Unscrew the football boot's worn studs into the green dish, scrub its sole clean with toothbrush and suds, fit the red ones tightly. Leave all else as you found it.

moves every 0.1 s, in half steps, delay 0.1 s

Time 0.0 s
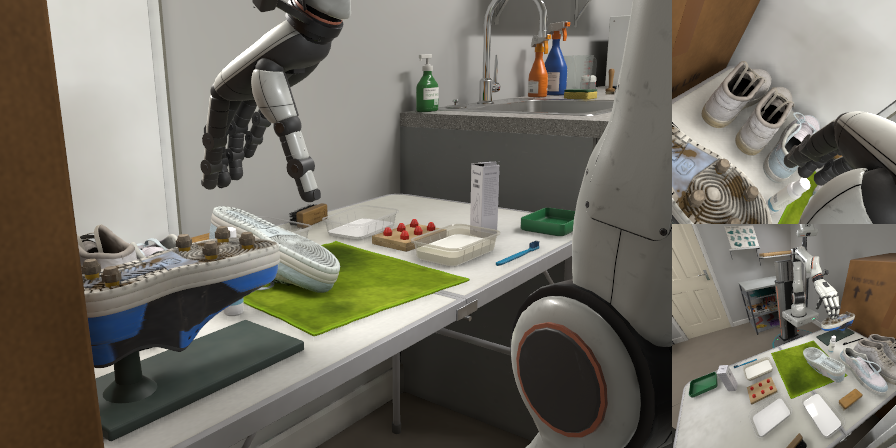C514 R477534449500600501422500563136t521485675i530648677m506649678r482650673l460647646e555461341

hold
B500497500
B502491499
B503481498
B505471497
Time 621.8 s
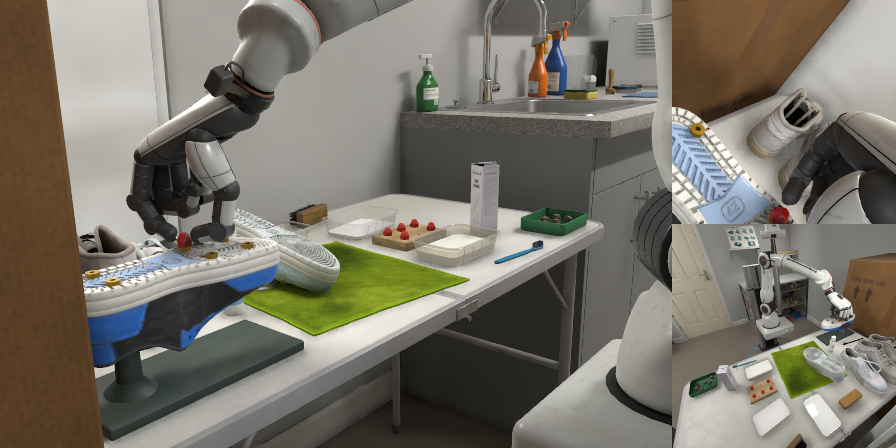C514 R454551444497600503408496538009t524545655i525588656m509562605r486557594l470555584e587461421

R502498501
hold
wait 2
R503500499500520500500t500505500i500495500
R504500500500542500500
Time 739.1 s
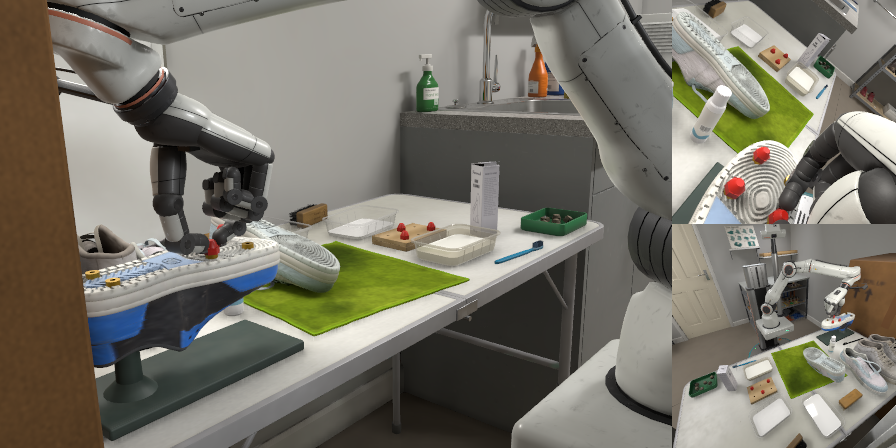C514 R465551434502600503558496581004t524548655i526581656m509564590r486561580l469560572e550475413

R502494504500408500500t500498500m500498510r499497509l501497507
R503496502501406503500t501500500m500498511l500498505
R503496502500406504500i500501500m500500503r500499504l501497505
R502496501498408503500m500500503r500500503l501498504
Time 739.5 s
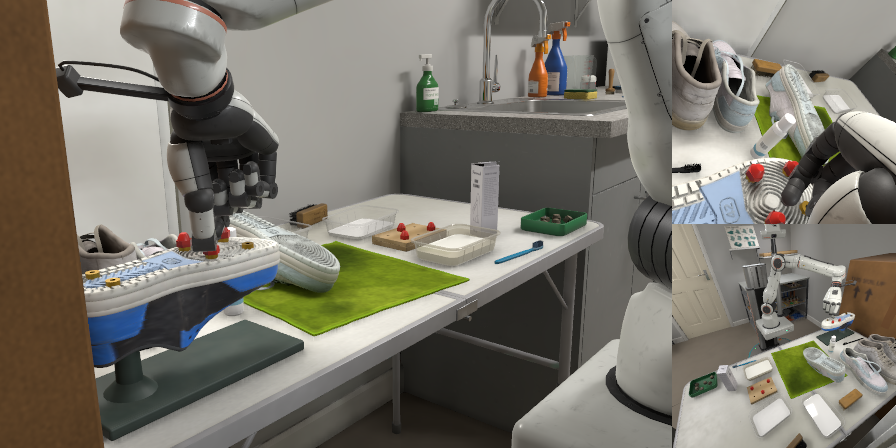C514 R464550435501600504494496600009t524545655i525587656m509562599r486558587l469557578e571465415

R501498503499410502500m499500503r500500503l501498504
R501496503499416502500r500500503l501500503
R501496503498420503500m500500503r500500503l501500502
R501496503498430503500m500500503l500501502
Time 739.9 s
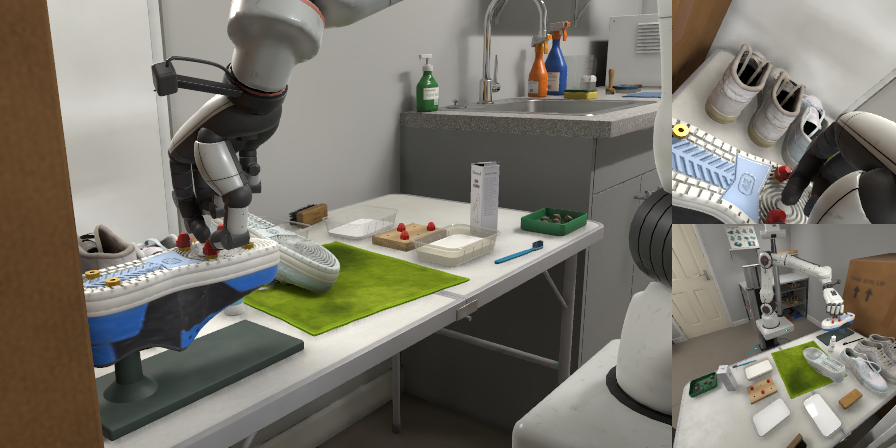C514 R464550435500600503434497575008t524545655i525588656m509562603r486558591l470554583e590461418

R501496503498442503500r500499502
R501496503498450503500
R501496503498456503500
R501498503498460503500
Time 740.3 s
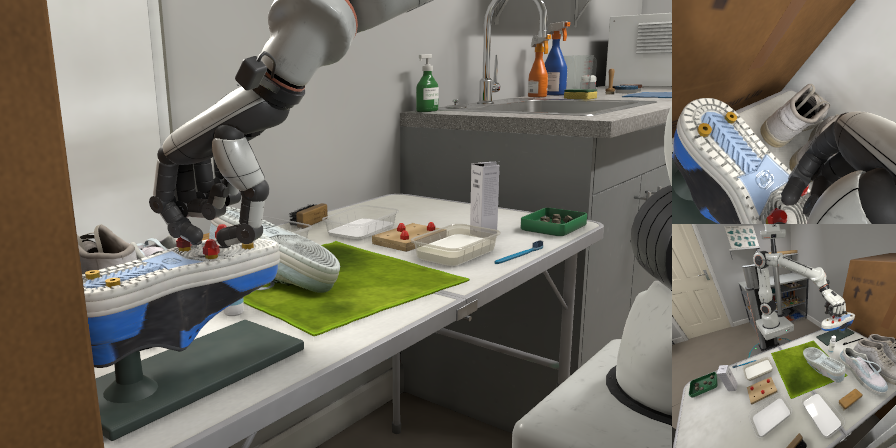C514 R464550434498600502407497536008t524545655i525588656m509561605r486557594l469555584e597460419

R500498504499462502500
R500496504499462502500
R501496503497462501500
R502500501497462501500
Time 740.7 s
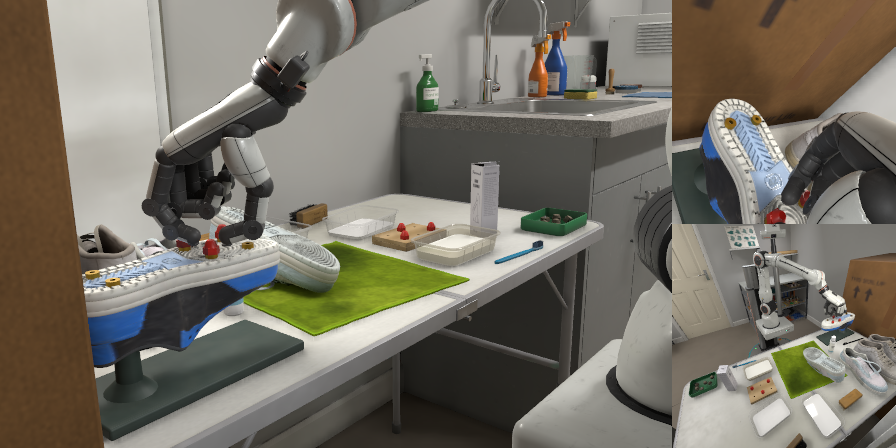C514 R463550435497600502400497508008t524545655i525588656m509561605r486557594l469555585e597460420

R500502500497460501500
R500502500497454501500
R499504502497450501500
R499504502497448501500
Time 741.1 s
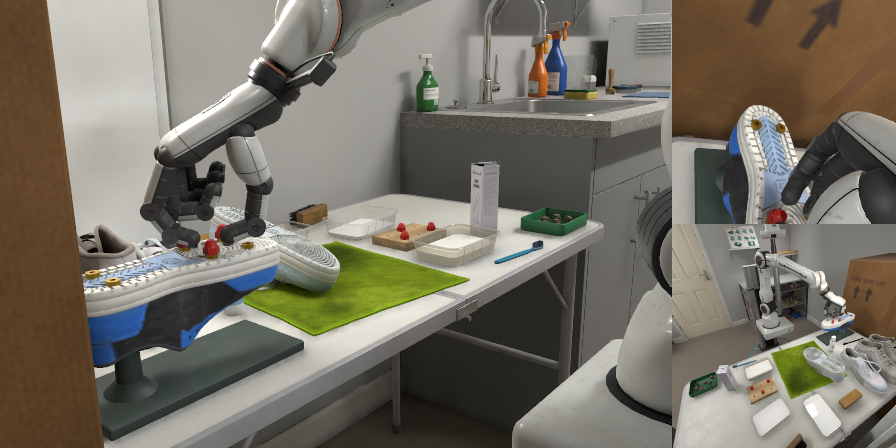C514 R463551435497600501404497472008t524545655i525588656m509561605r486557594l469555585e590461422

R500504500498448499500
R500502500498464499500
hold
hold
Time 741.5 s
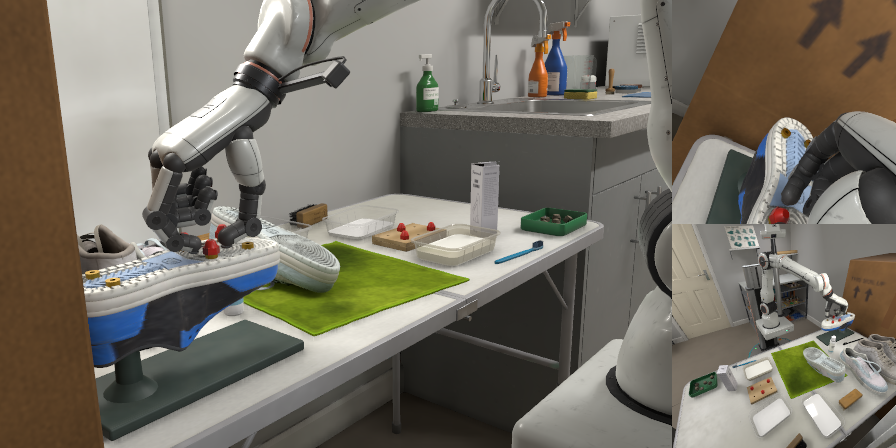C514 R463552435497600500417497444008t524545655i525588656m509561605r486557594l469555585e583462425

hold
Rt500504500i500496500
Rt500505500i500495500
Ri500495500
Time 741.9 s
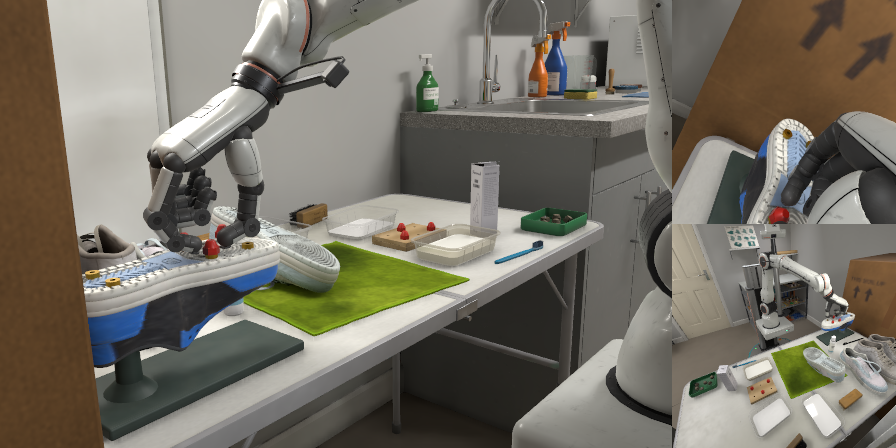C514 R463552435497600499417497444005t524548655i525586657m509561605r486557594l469555585e583462425

Rt500503500i501495500
Rt500498500i501495500
Ri500498500
Rt500503498i500496497m500500499r500500499l501500499
Rm500500498r500501497l501500498
Rt501504499i501496498m500500497
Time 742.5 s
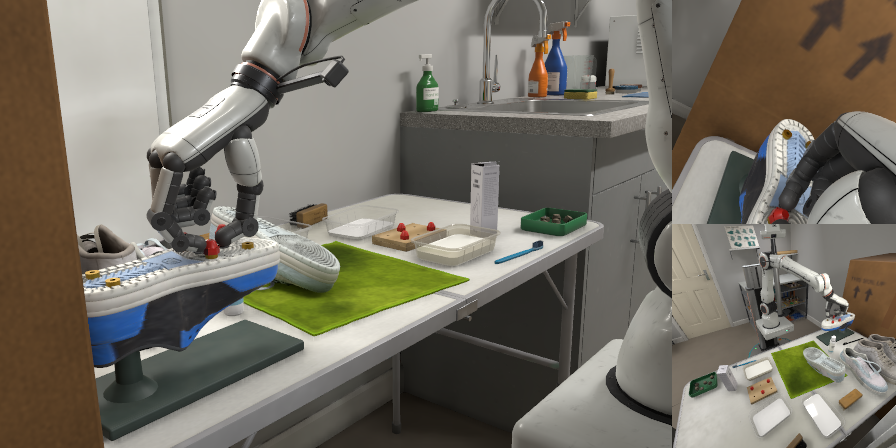C514 R463552435497600499417497444001t524549654i526582657m509561605r486557593l470555584e583462425

Rt501505499i501495498m500500497r500501497l500501498
Ri501494498m500500497l500501498
Rt500506498i501494497r500500498
hold
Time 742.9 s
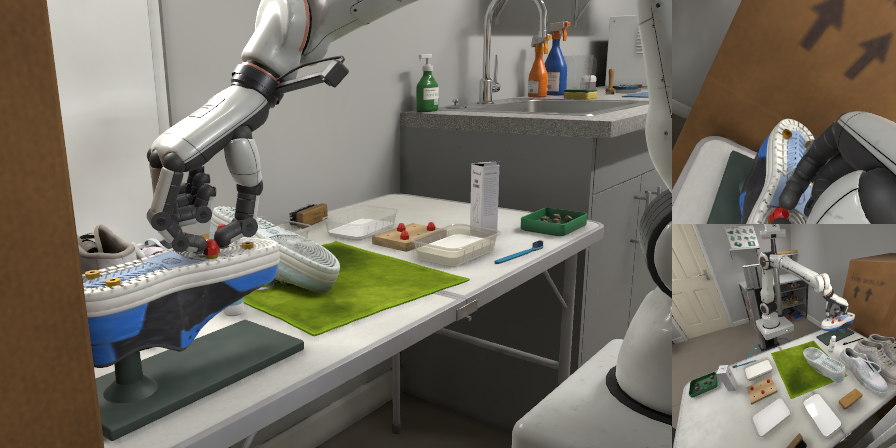C514 R463552435497600499417497444001t525550655i526582657m509562601r486558590l470556581e583462425

Rt500507497i501492496m500500498r500500498l500500499
hold
hold
R502500501499506502500t501509496i502491495l501500499
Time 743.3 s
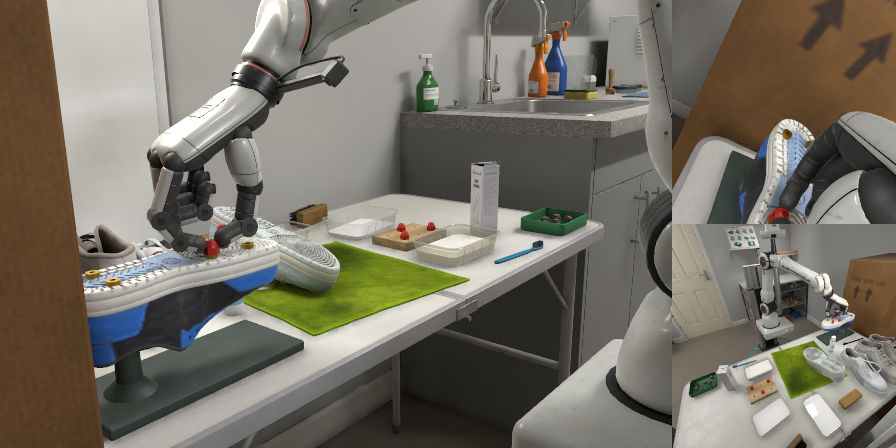C514 R463552435497600499417497444001t525550655i525582657m509562599r486558588l469556580e583462425

R502500501500526500500
R503500502500546500500t501510496i502489495m500500499r499501499
R504500500502554501500
R504500500502552501500t500511495i502488494m500500498r500501498l500500499
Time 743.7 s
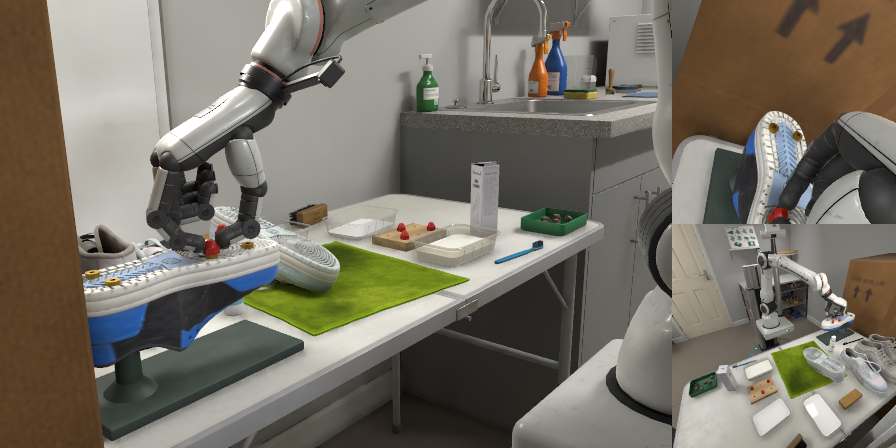C514 R463552435497600499405497470001t526550655i526582657m509562598r486558587l470557579e590461422

R504500500502548501500
R504500500502542501500t500512494i503487493
R504500500502540501500
R503500499502538501500t500513494i503486493m500501499l500501499
